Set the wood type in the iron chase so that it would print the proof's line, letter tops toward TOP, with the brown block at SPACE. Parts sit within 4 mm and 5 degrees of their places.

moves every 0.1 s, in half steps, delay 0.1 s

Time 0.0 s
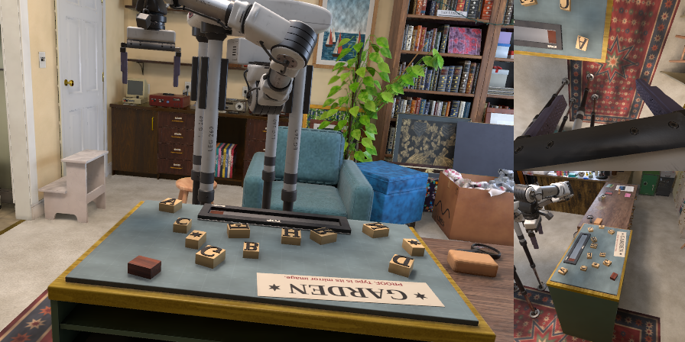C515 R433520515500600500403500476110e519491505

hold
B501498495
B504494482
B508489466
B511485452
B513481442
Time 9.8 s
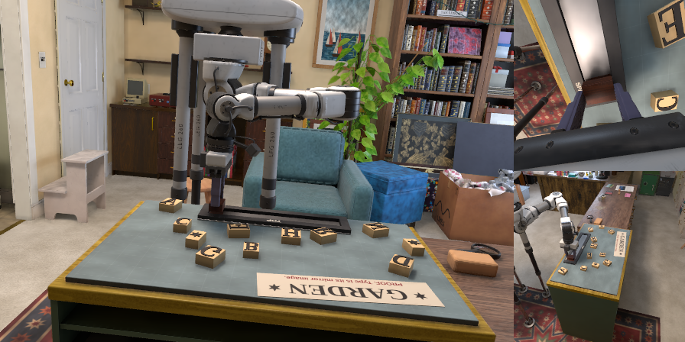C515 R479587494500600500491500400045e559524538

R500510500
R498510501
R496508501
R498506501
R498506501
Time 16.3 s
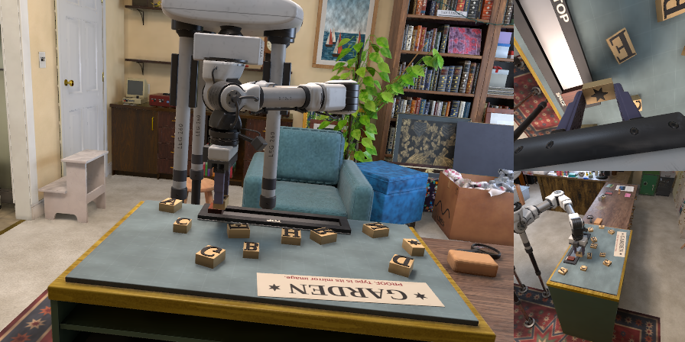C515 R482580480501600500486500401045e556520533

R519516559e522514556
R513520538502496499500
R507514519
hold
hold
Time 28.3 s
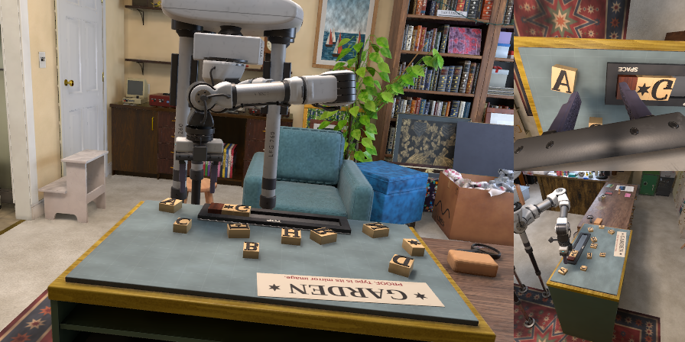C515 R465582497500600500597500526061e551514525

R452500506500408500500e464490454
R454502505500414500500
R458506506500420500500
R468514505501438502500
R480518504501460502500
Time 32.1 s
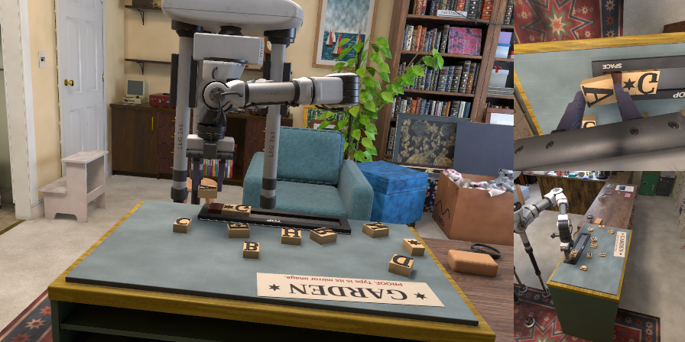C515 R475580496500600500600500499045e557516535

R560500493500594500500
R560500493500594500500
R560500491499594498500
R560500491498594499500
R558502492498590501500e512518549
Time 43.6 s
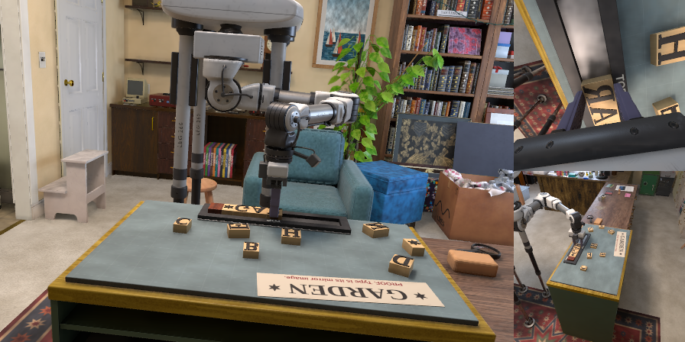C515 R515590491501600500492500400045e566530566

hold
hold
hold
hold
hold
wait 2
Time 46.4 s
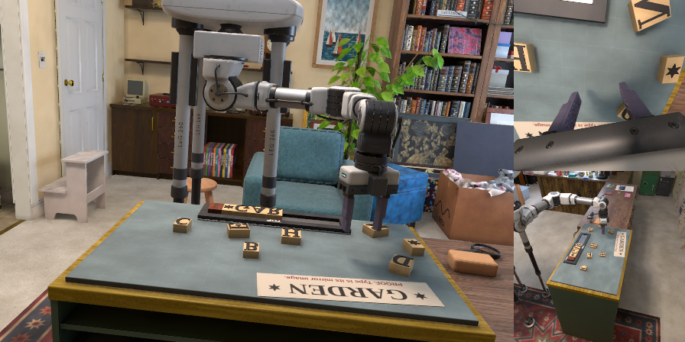C515 R559582450499600501594500534061e560524541

R564506442498420499500
R550512456498438499500
R533516470499458498500
R516512485499480498500
hold
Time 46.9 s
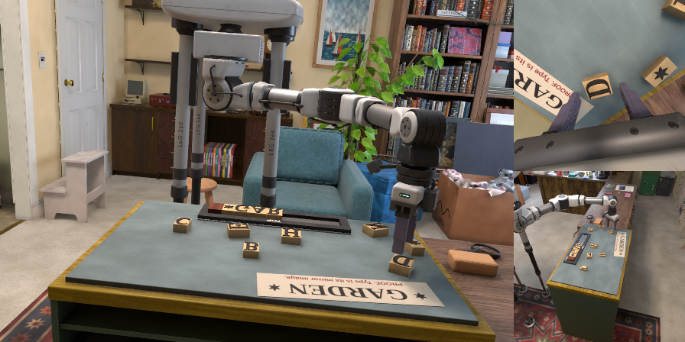C515 R573584437499600500556500583061e552525524

hold
hold
R498518499
R495532497
R495534497
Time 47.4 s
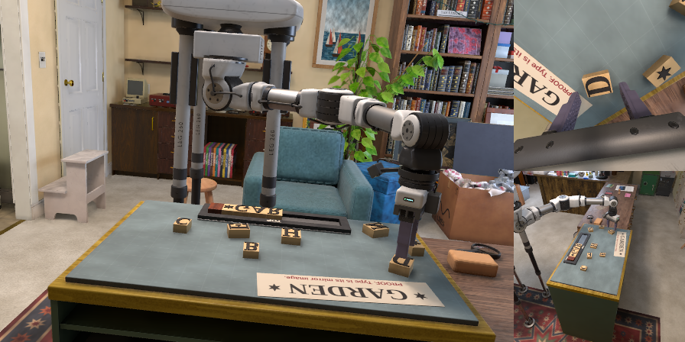C515 R574586435500600500551500586061e551526523

R498524499
R500514500
hold
hold
hold
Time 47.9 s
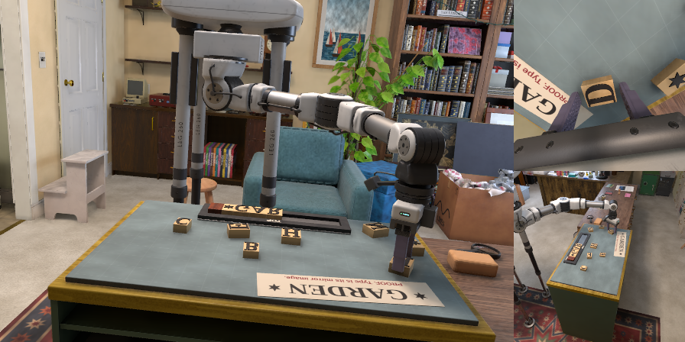C515 R573592435500600500551500586061e551529523

R500500500500498500480
hold
R500500500500500500500
hold
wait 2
R500486500500500500495
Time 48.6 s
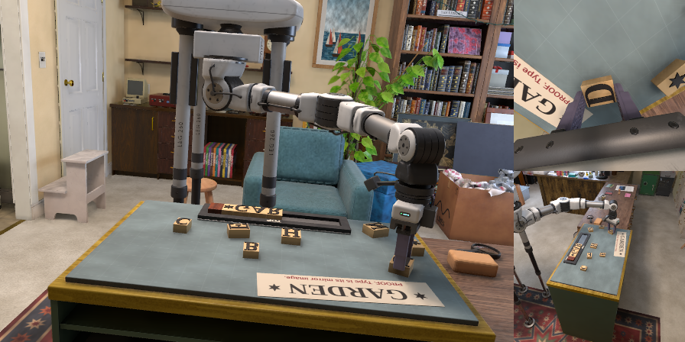C515 R573592435500600500551500586046e551529523

R500462500
R495446506500506500500
R487448514500518500500
R476464526500538500500
R462484542502560499500
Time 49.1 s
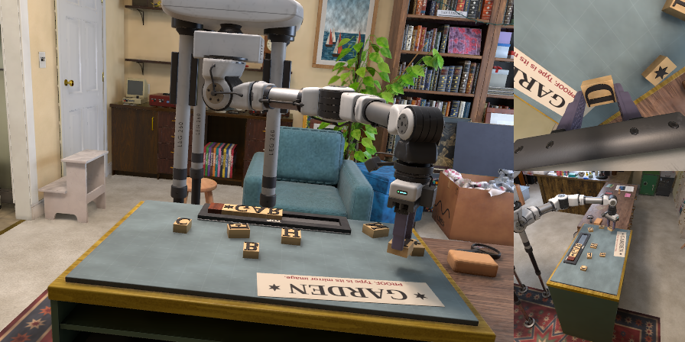C515 R571581437500600500559500580045e552524525

R450498556502576501500e532506568
R442502565502588501500
R438502568502596501500
R438498568501598502500
R439500570501596502500
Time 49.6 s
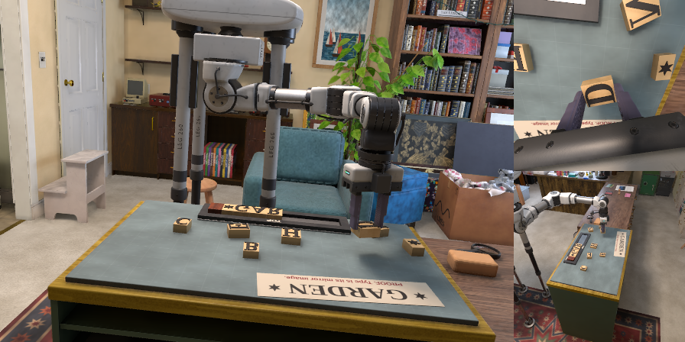C515 R557580453501600500599499514045e561524543

R438500568502596501500
R437500568502598499500
R437500568502598499500
R438500568502596501500e510510549
R438500568501596502500
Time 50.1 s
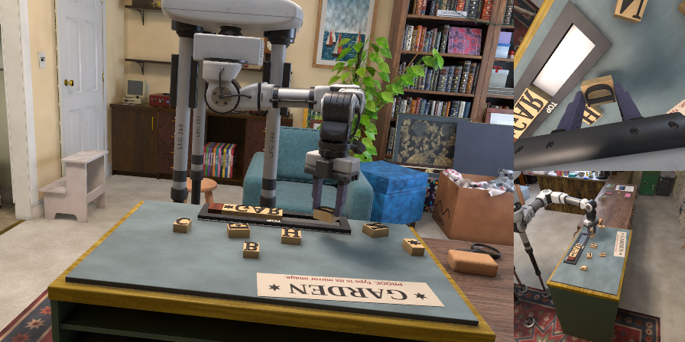C515 R542580470501600500578499437045e565524559

R440504565501594502500
R443508562502588501500
R454510551502572501500
R467518537500552500500
R481518520500530500500
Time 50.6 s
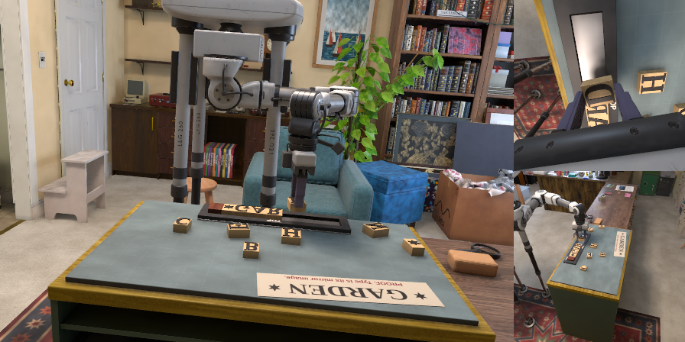C515 R527582488500600500501500400045e566525570

hold
R498500501501502502500
hold
hold
R500510500
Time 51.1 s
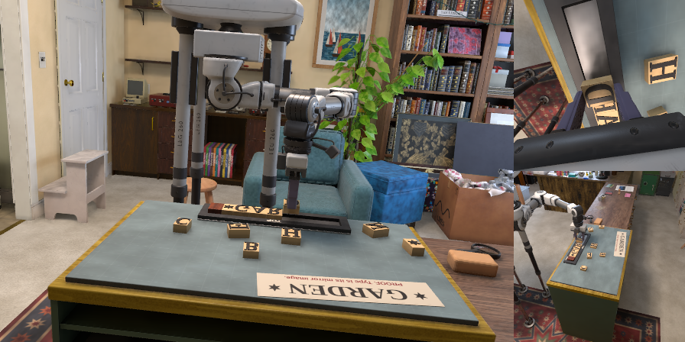C515 R525584490500600500492500400045e566527572

R500520500
R500520500
R500514500
R499512498
R498512499
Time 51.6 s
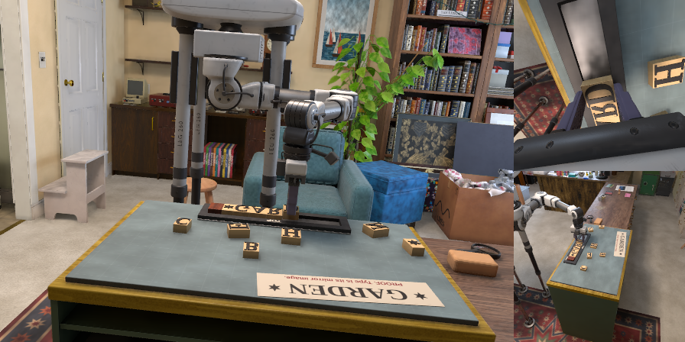C515 R525588490500600500492500400045e566528572

R498510501
R496508501
R498506501
R498506501
hold
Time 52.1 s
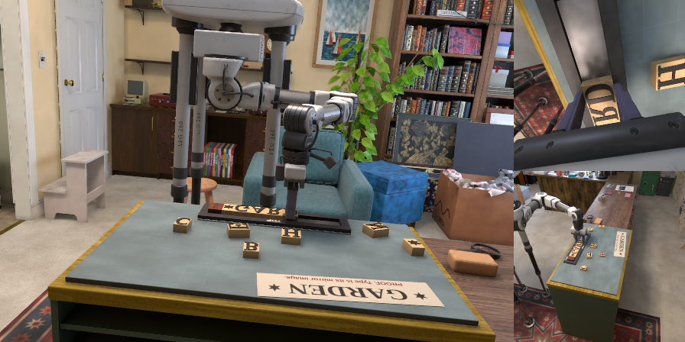C515 R525590490500600500492500400045e566530571

hold
hold
R498500501500500500516
hold
hold
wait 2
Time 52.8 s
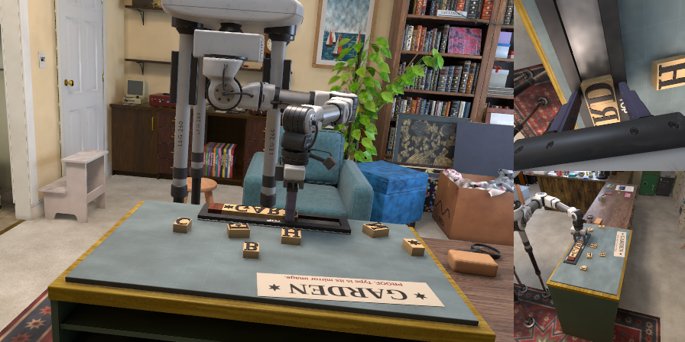C515 R524591490500600500492500400061e566530571

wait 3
R500480500
R499462498500498500500
R494460493500488500500
R486466487500476500500
R473480479500456500500
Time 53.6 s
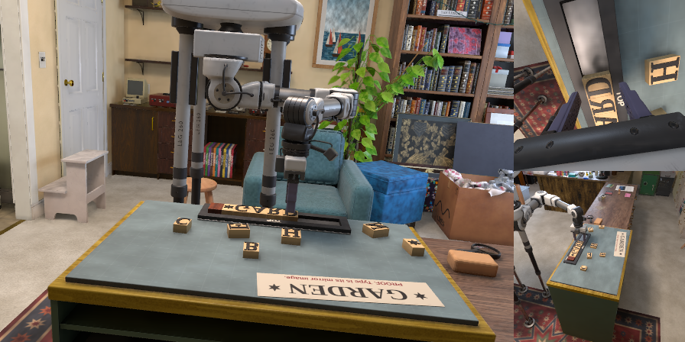C515 R524584489500600500496500400061e566527571

R462494469500436500500
R453502461500420500500
R450502458500412500500e491506432
R448500459501410502500e488506431
R448500457501410502500
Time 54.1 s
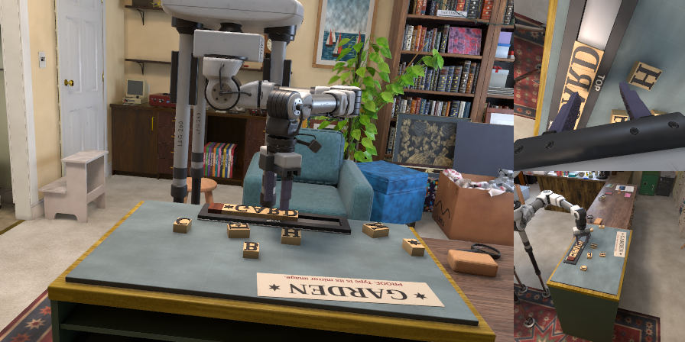C515 R513582481501600500555500416061e564525556

R446500457500408500500
R448500457500410500500
R451502460500414500500
R456506465498422501500
R467512474498442501500
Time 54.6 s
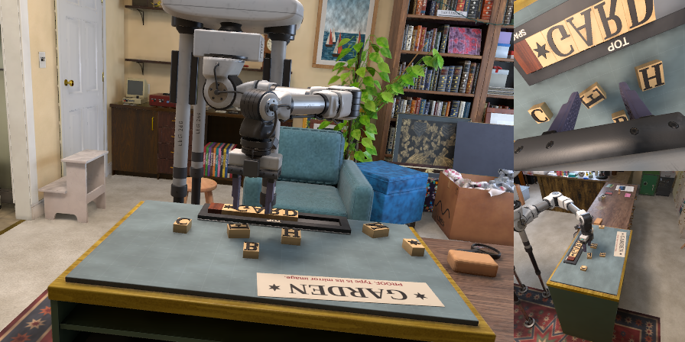C515 R500582470500600501597500478061e559524538

R479516483500462500500
R489512491500480500500
hold
hold
hold
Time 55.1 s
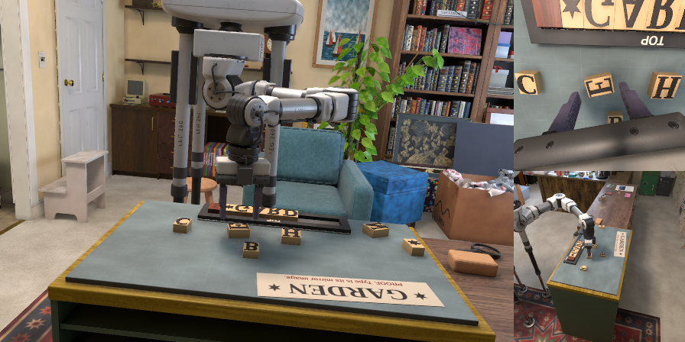C515 R493585465500600500598500518061e556525531

R500516500
R500530500
R500532500
R502524499
R500512500
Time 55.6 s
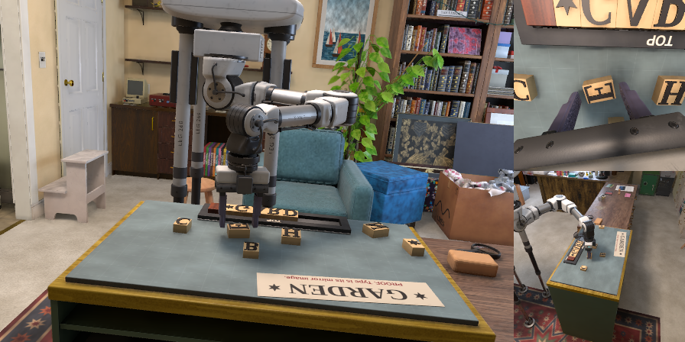C515 R493590465500600500598500517061e556527532

hold
hold
hold
R500500500500500500480
hold
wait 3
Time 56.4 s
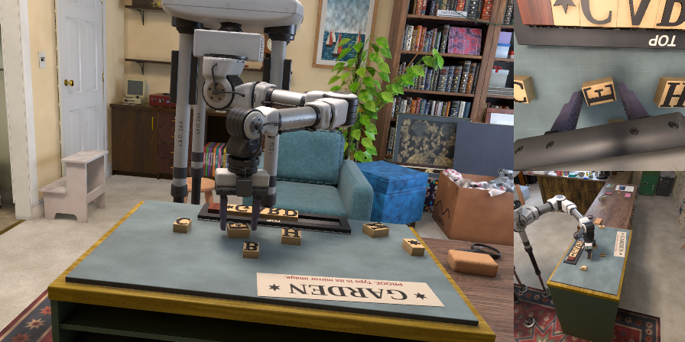C515 R493591465500600500598500517050e556528532

hold
R500486500
R500462500500500500495
R505448503500506500500e504482505
R514450506500516500500
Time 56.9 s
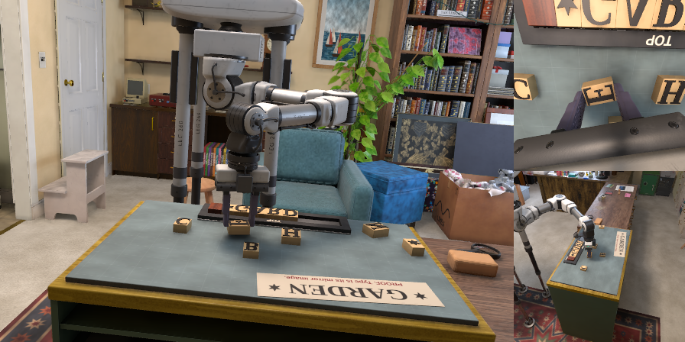C515 R493588465500600500598500517045e556526532

R527464515500534500500
R543482527500556500500
R556496534500572500500
R565500537500582500500
R570502540499588498500
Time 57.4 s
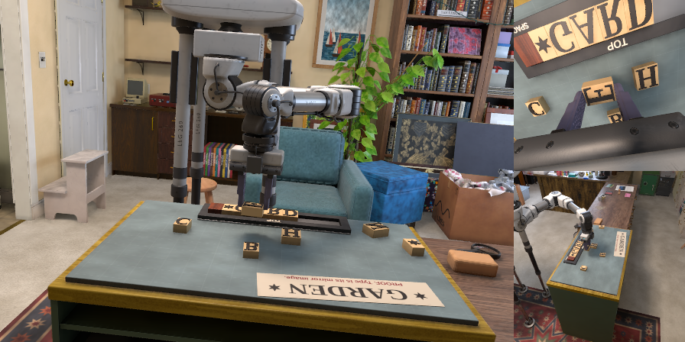C515 R502580471500600500597500477045e560523542

R569500543499592498500e520508575
R569500543502592499500e517512572
R569500543502592499500
R568502541500588500500
R563506538499582498500
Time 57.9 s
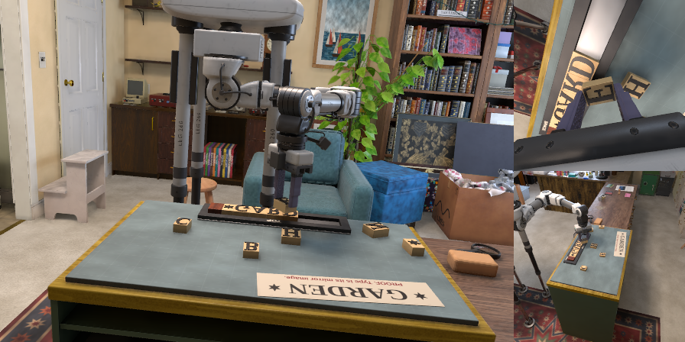C515 R522580482500600500547500412045e565525562

R551512531499568498500
R535520521502550499500
R522518512502530499500
hold
hold
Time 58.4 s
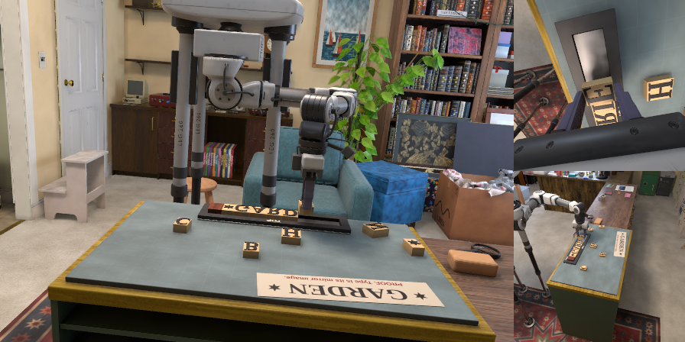C515 R534583489500600500493500400045e566527575

hold
hold
R499510498500502500500
R498520499
R498520499
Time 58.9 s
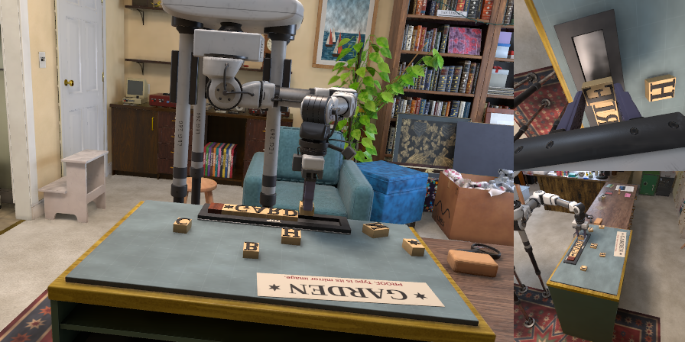C515 R534584489500600500492500400045e566527575

R498516501
R500514500
R500512500
R498510501
R496508501
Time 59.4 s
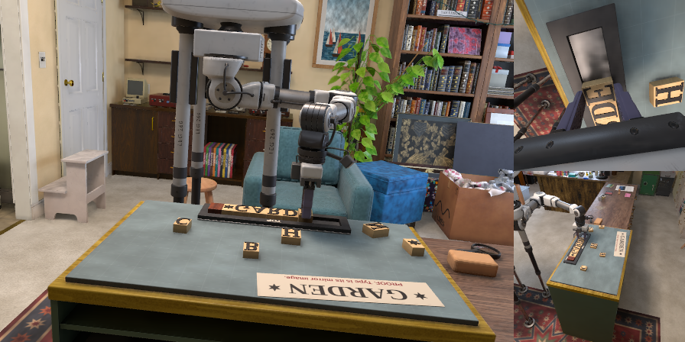C515 R534589489500600500492500400045e566529574

R498506501
R498504501
hold
hold
R498500499500500500516
hold
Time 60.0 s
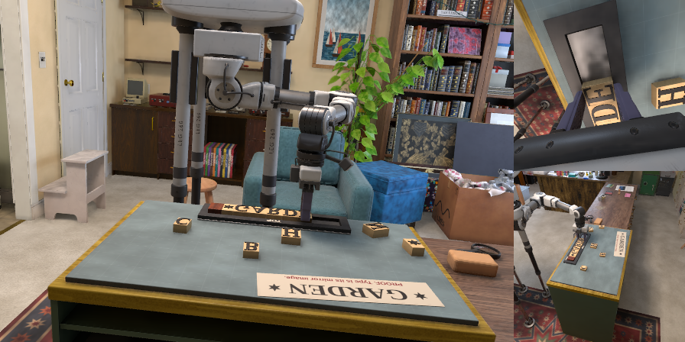C515 R533590489500600500492500400045e566530574

hold
hold
hold
hold
hold
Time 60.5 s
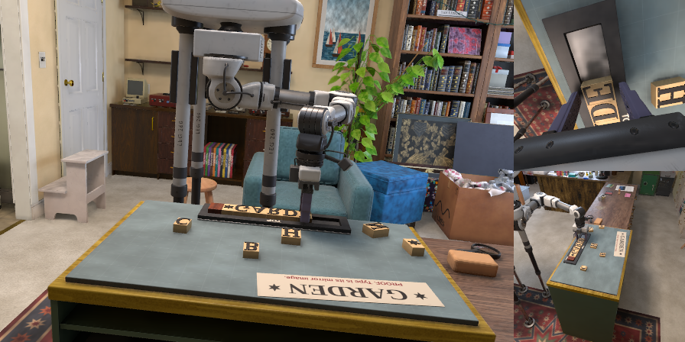C515 R533590489500600500492500400061e566530574

hold
R502482499e501500504
R502464499
R508460500500490500500
R516468497500476500500
R531482493500456500500
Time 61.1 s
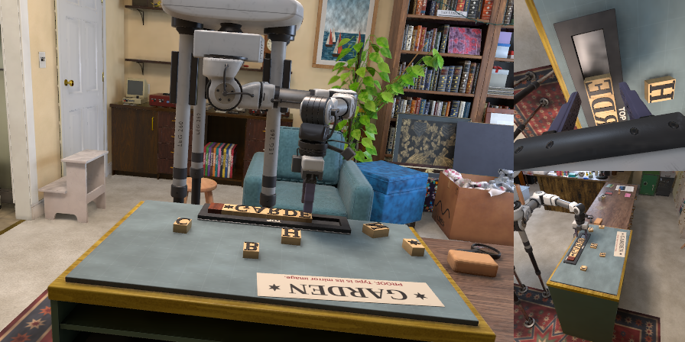C515 R534583489500600500497500400061e566528574

R543494490500438500500
R553500489500424500500
R559502487500416500500
R561500487500414500500
R561500487500414500500e501502502
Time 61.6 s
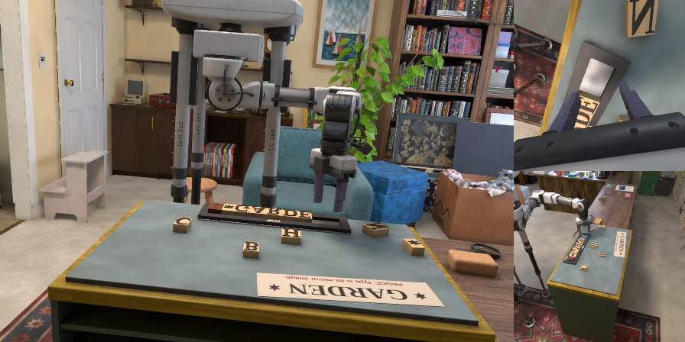C515 R547582486500600500559500419061e566526575

R559500487499414498500e500506500
R559500487499414498500
R561500487500414500500
R559502487498416501500
R555502488499420498500
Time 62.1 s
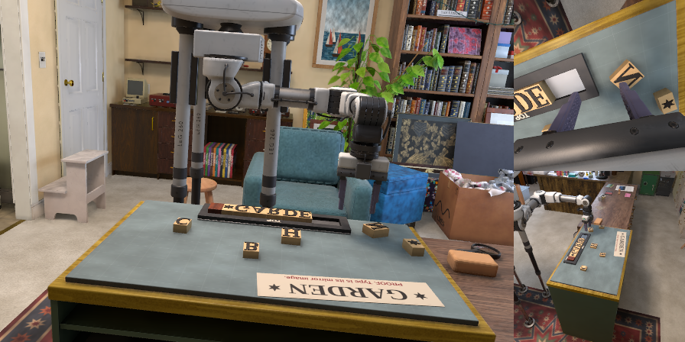C515 R564582482500600500599501488061e566527573

R551506489499426498500
R539512491500444500500
R524518495500464500500
R512512499499482498500
hold
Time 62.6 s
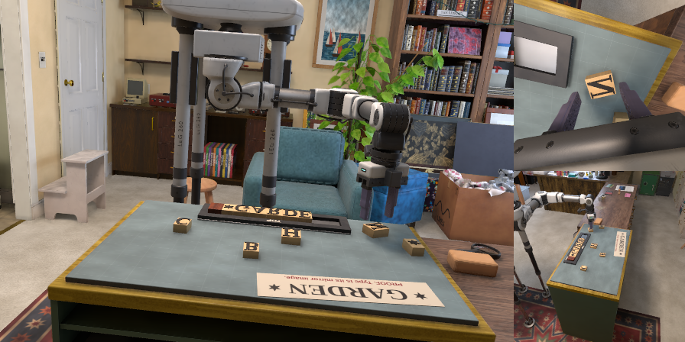C515 R574585480500600501592500540061e566527571

hold
hold
R499514498
R499528498
R500532500
R500524500
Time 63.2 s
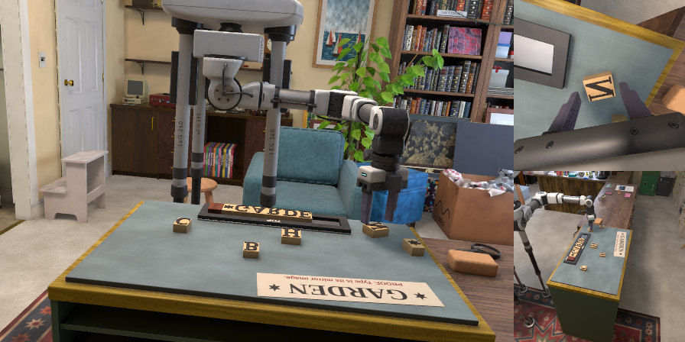C515 R574588480501600500591499541061e566529571

R500512500
R500504500
hold
hold
R500500500500500500480
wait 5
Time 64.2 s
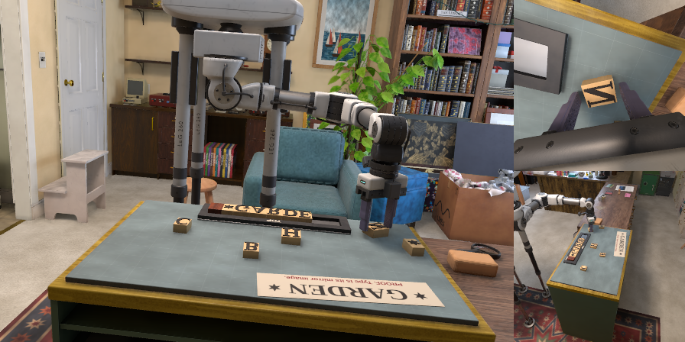C515 R574591480500600500591499541061e566530571

hold
hold
hold
hold
R500496500500500500495
R500474500
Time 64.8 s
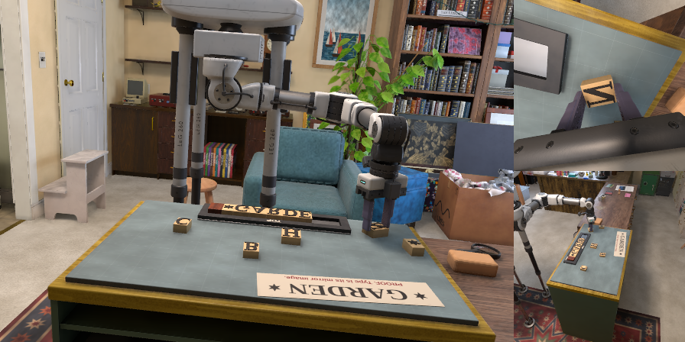C515 R574591480500600500591499541046e566530571

R500452500500502500500
R494446502500510500500
R487456504501524502500e501484502
R477474507501544502500e500496506
R467492509500562500500
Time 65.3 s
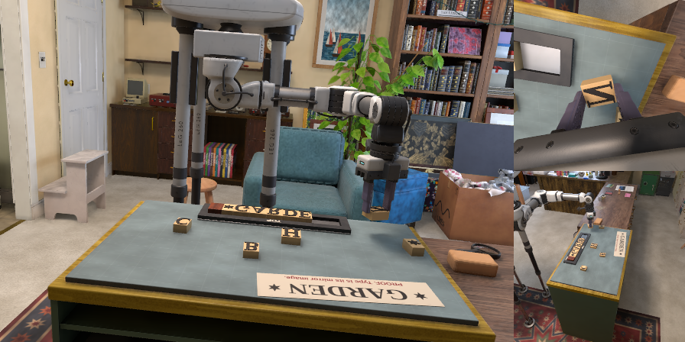C515 R572580480500600500596500528045e566526571

R461500509500574500500
R455500511500582500500
R453500511500586500500
R454500513500586500500
R456500513502586499500
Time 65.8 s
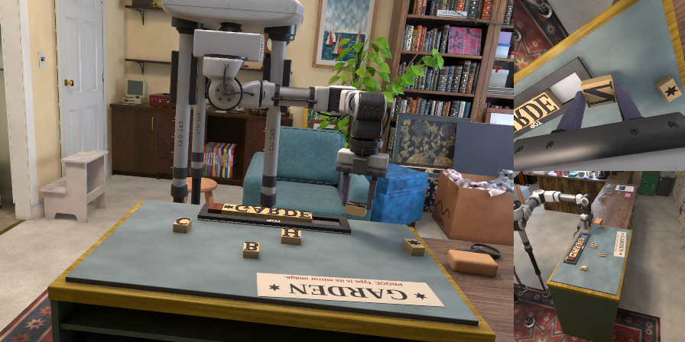C515 R562580483501600500593499463045e566525574

R456500513502586499500e502504506
R453500511501586502500e500510506
R455500511501584502500
R458504512500580500500
R462508511500574500500
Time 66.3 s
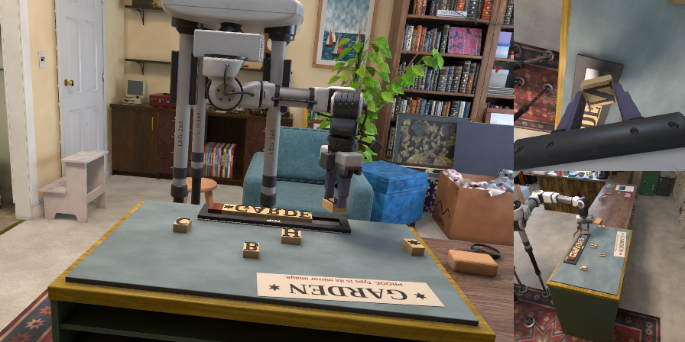C515 R549580487500600500530500405045e566526576

R471516508500556500500
R481520506502536499500
R490514503502518499500
hold
hold
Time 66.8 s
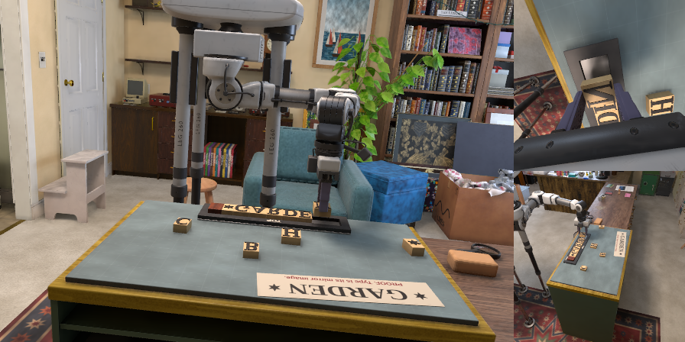C515 R543584488500600500492500400045e566527577

hold
R499510498
R498520499
R498520499
R498514501
R500512500
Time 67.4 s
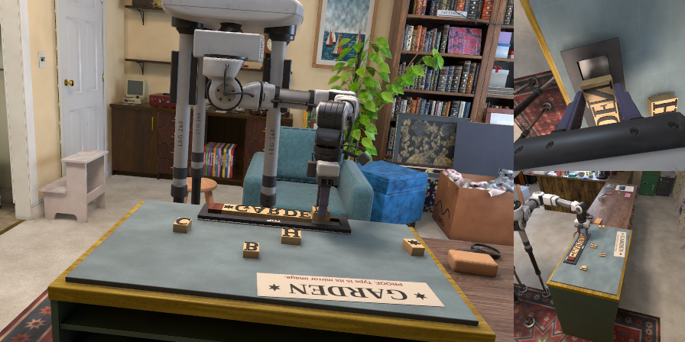C515 R543587488500600500492500400045e566529576

R500512500
R498510501
R496508501
R498506501
R498506501
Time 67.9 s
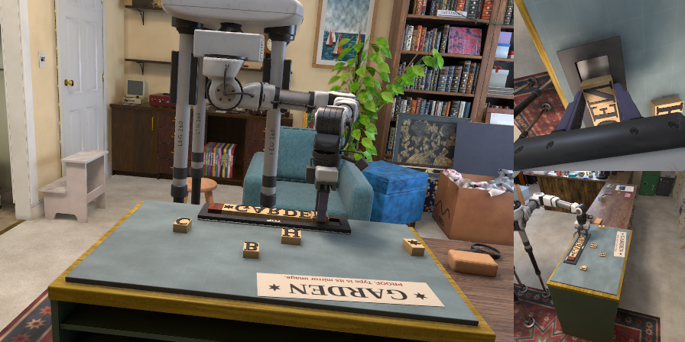C515 R543590488501600500492500400045e566530576

hold
hold
R498502501501498502516
hold
R498502501500500500500
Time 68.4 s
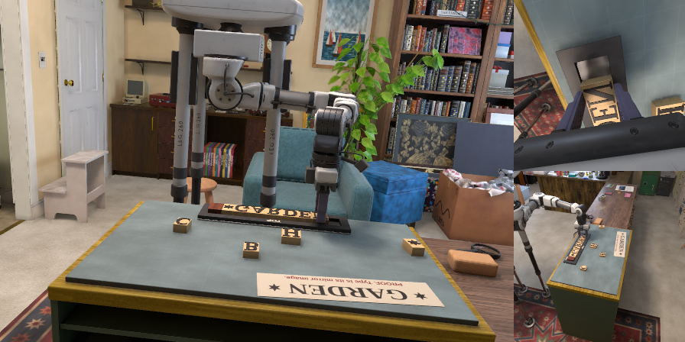C515 R542590488500600500493500400045e566531577

R500500500
hold
hold
hold
R500480500
R501462498e501488498
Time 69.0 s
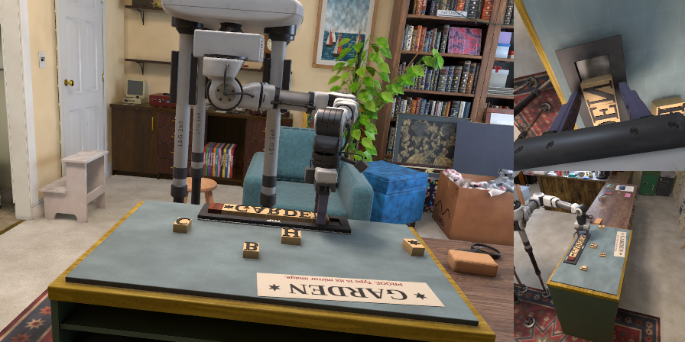C515 R542591488500600500493500400061e566531577

R510460493500498500500
R523470485
R542482473500496500500
R558494464500494500500
R570500455500492500500
